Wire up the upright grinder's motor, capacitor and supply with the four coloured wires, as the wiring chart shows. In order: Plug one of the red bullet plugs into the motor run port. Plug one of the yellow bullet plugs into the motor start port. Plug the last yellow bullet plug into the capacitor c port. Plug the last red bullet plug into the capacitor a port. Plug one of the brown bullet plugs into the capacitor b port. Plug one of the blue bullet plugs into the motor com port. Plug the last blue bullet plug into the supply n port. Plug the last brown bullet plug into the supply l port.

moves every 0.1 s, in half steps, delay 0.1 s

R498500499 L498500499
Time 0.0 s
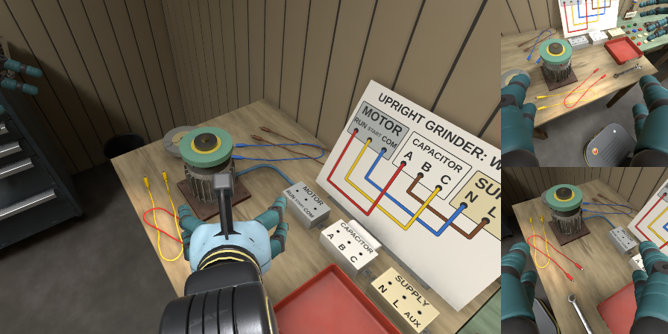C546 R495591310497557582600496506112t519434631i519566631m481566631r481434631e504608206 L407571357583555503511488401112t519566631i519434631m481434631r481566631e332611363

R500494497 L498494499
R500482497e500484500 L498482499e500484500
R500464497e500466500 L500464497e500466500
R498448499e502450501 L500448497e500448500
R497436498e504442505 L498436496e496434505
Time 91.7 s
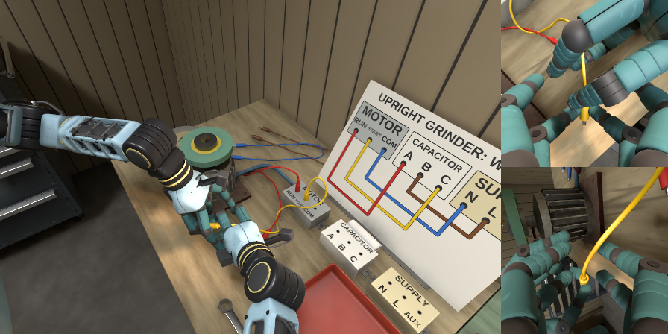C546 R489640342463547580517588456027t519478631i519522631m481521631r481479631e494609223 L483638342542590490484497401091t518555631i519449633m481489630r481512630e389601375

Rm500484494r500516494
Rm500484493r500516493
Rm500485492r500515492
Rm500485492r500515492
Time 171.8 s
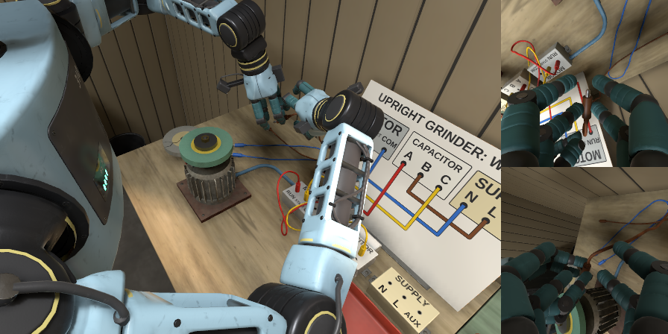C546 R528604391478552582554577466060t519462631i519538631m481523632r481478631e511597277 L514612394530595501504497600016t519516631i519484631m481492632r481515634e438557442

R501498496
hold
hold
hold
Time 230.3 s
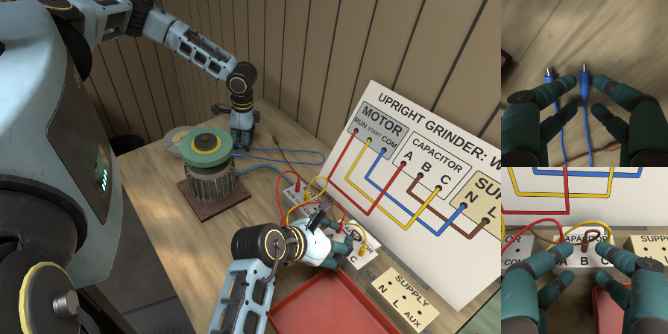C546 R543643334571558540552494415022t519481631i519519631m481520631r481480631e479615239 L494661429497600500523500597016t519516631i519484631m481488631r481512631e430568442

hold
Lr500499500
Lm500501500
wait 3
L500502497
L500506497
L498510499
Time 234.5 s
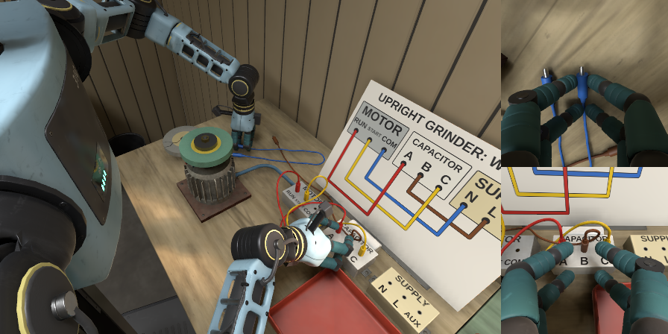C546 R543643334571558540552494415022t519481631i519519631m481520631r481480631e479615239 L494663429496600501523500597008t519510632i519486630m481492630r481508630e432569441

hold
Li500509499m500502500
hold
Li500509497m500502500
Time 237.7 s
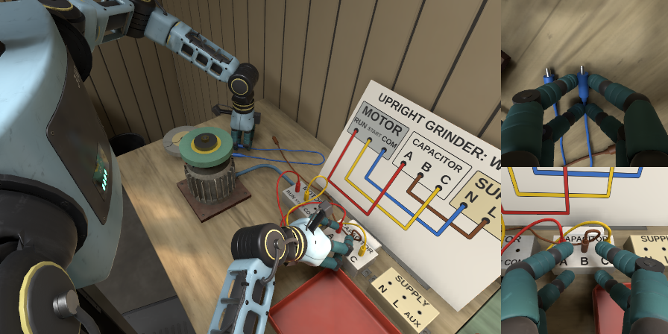C546 R543643334571558540552494415022t519481631i519519631m481520631r481480631e479615239 L494662429496600501523500597009t519510632i519485632m481493630r481508631e431569442

L500482497i500505497
L500480497i500508496
L500484497
hold
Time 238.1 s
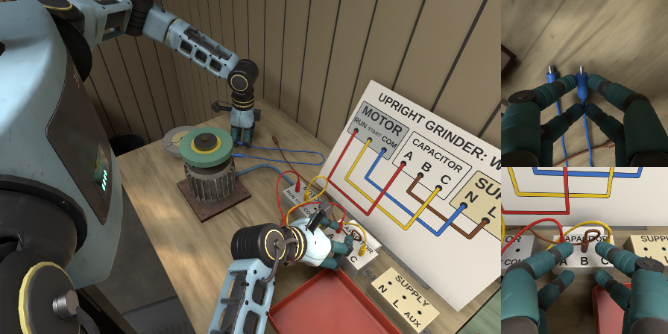C546 R543643334571558540552494415022t519481631i519519631m481520631r481480631e479615239 L494659429496600501523500597008t519510632i519486630m481493630r481507631e430568442

hold
hold
Lt500496498i500504502
Lt500492496i500507501
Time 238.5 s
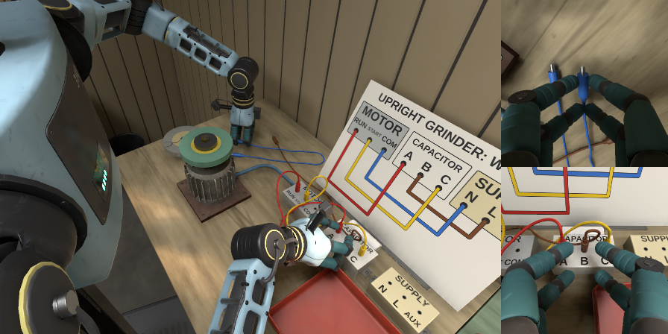C546 R543643334571558540552494415022t519481631i519519631m481520631r481480631e479615239 L494658429496600501523500597008t519511632i519487630m481493630r481507631e430567442

Lt500489494i500507501
Lt500487493i500508500
Lt500488494i500510499
hold
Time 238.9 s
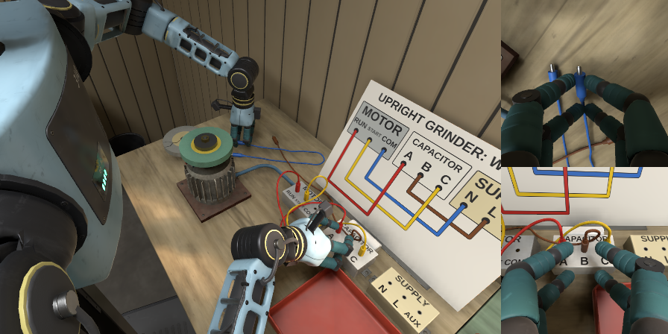C546 R543643334571558540552494415022t519481631i519519631m481520631r481480631e479615239 L494658429496600501523500597006t519504629i519482635m481493630r481507631e430567442

Lt499494499
hold
hold
hold
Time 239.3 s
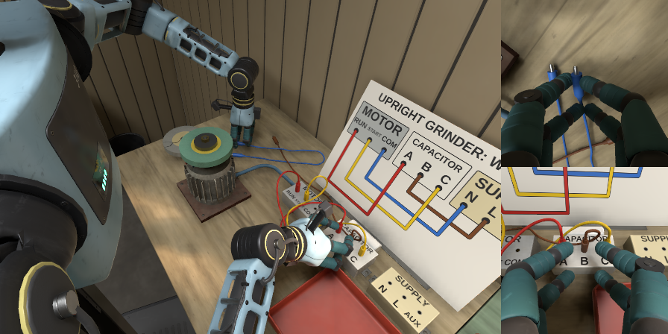C546 R543643334571558540552494415022t519481631i519519631m481520631r481480631e479615239 L494658429496600501523500597006t518503629i519481636m481493630r481507631e430567442

hold
Rt500488500i500511500m500503500r500497500
Rt500481500i500512500
Rt500483500i500512500
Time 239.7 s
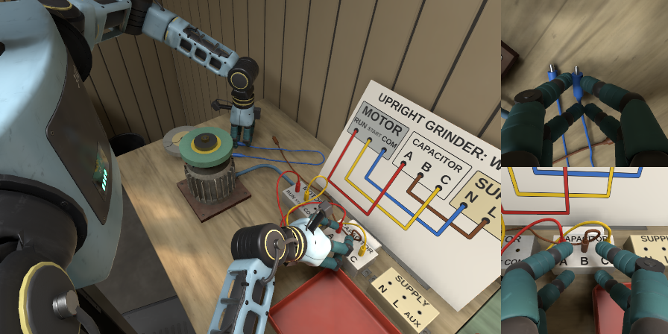C546 R543643334571558540552494415033t519475631i519524632m481521631r481479631e479615239 L494658429496600501523500597006t518503629i519481636m481493630r481507631e430567442

Ri500512500
hold
hold
hold
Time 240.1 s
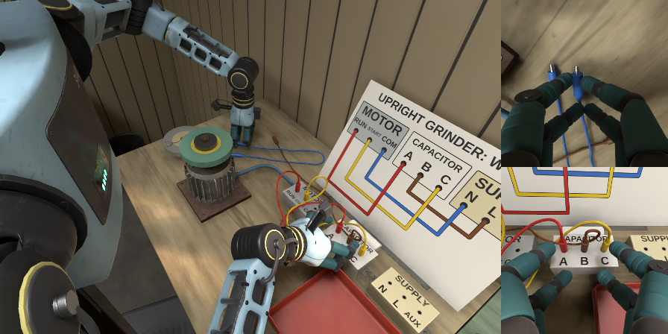C546 R543643334571558540552494415059t519462631i519536632m481522631r481477631e479615239 L494658429496600501523500597006t518503629i519481636m481493630r481507631e430567442

hold
hold
R493488510508498506500 L502482497
R488476523516496512500 L507462493
R479462539526492521500 L517436483499502494500
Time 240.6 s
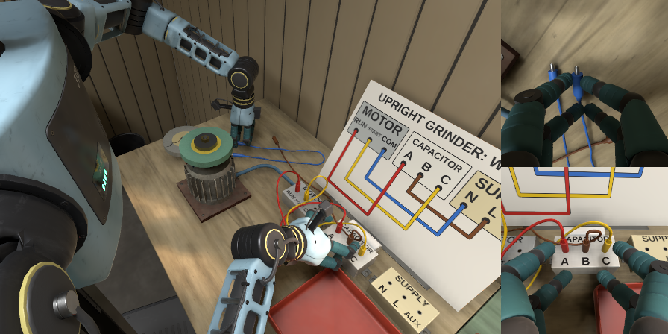C546 R542642335569558542553499415060t519461631i519538632m481523631r481477631e479615240 L495656429496600501523500597006t518503629i519481636m481493630r481507631e430567442

R475450551536490528500 L524420470497504488500
R471442558540488536500 L531412453495508479500
R468440561544486542500e526496516 L534412439493512473500
R468440561542486545500e532494518 L537416428492514467500
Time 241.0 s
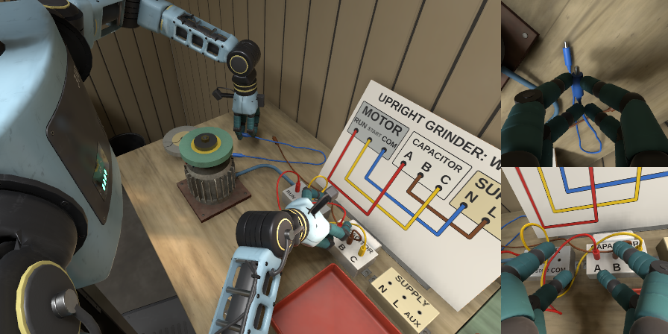C546 R538633345555559559555527421060t519461631i519538632m481523631r481477631e482615242 L500642422506600498526500596006t518503629i519481636m481493630r481507631e427563443

R471442561541486546500 L540422420491514464500
R472442559538486550500 L541428416492514463500
R472444559537484551500 L541432412492514463500
R475446559536484553500 L541436409491514461500
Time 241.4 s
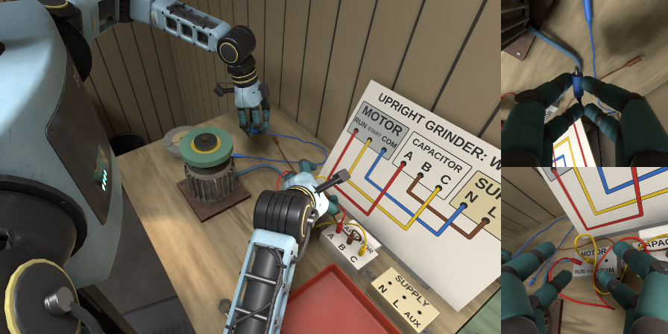C546 R532624356533557575549558435060t519461631i519538632m481523631r481477631e486614247 L507630409526596493534497594006t518503629i519481636m481493630r481507631e425561444

R475448559533484553500 L541440409492514463500
R476452557529484555500 L538450416493512465500e518496498
R475456556525482555500 L534460426497510470500
R479464549521482550500 L526470443496508478500
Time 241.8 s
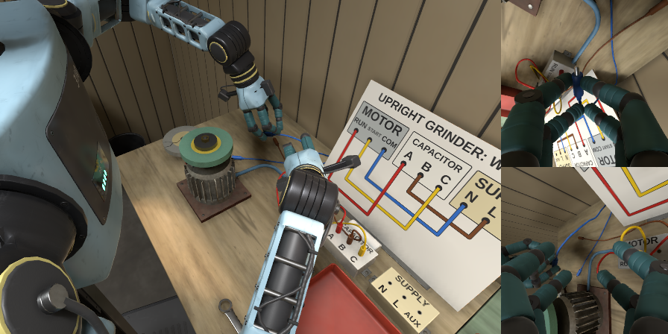C546 R528615367509549587532581451060t519461631i519538632m481523631r481477631e491614254 L515621395544589488540493592006t518503629i519481636m481493630r481507631e427561443

R484472543517486542500 L519478457497506483500
R489486536512490528500
R492496529507494517500e510496527 L502494487
R494500518
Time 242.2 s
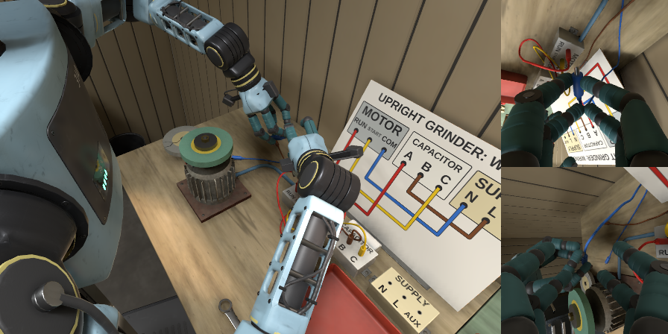C546 R525612374493542590518590459060t519461631i519538632m481523631r481477631e493613261 L517618389550585485541491591006t518503629i519481636m481493630r481507631e429561443

hold
R497500500
hold
hold
Lt502507502m500491500r500508500
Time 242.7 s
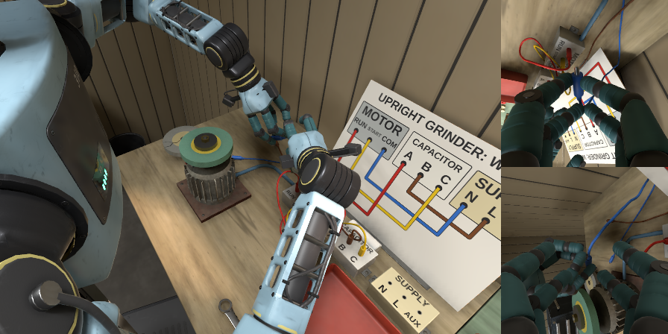C546 R525612375492542591517590460060t519461631i519538632m481523631r481477631e493613262 L517618389550585485541491591006t518503629i519481636m481493630r481507631e429561443

Lt503511502m500488502r500511501
Lt503512502m500483504r500517504
Lt501505500m500483503r500518503
Lt499496499m500482502r500518502
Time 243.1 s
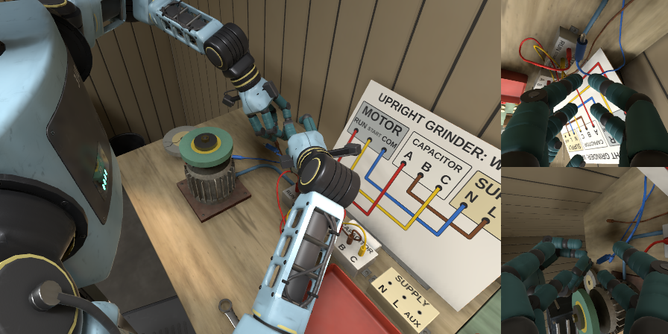C546 R525612375492542591517590460060t519461631i519538632m481523631r481477631e493613262 L517618389550585485541491591005t521514632i519493633m481479633r481520633e429561443

Lt498493499i500501500m500482501r500518501
Lt498494499m500482500r500518500
Lt499497500m500483499r500517499
Lt500498500m500485498r500515498
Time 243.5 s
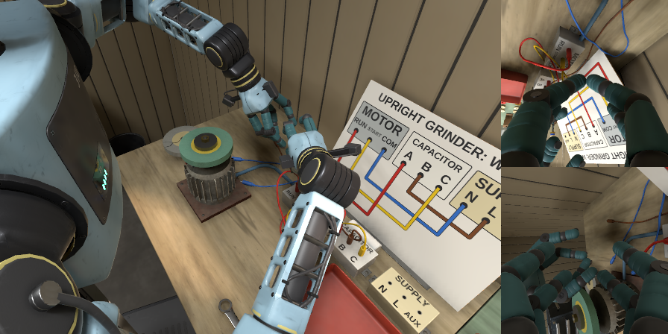C546 R525612375492542591517590460060t519461631i519538632m481523631r481477631e493613262 L517618389550585485541491591000t519508631i519494633m481459634r481541634e429561443

Lm500488497r500513497
hold
hold
L502500511494488505500t500518500i500481498m500529499r500471499
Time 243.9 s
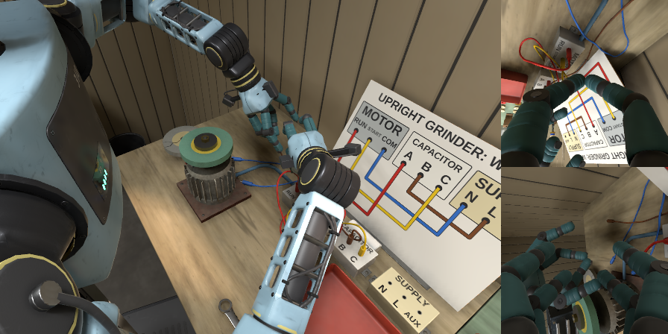C546 R525612375492542590517590460060t519461631i519538632m481523631r481477631e493613262 L517618389550585485541491591000t519508631i519493633m481445631r481555632e429561443

R499498494 L504500525486472509500
R499498492 L502504541476450517500
R500498490 L499506549468432524500m500510499
R500498490 L495510551463418528500
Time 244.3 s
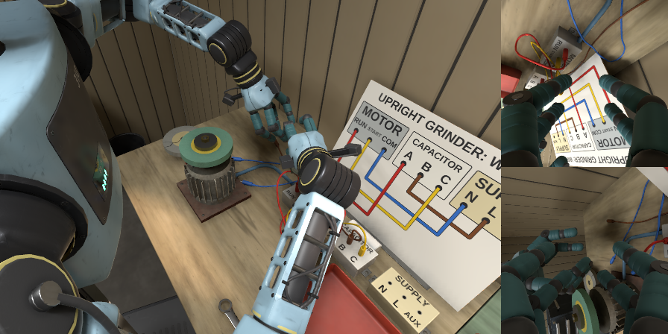C546 R525612375493542591517590460060t519461631i519538632m481523631r481477631e493613261 L518618394547587486524502597033t519525631i519476631m481472631r481528631e428561443

R501498488 L495510548462410529500
R499498487 L491514543462406529500
R499498487 L489516539465404529500
R498498489 L487518535467402528500e504498501
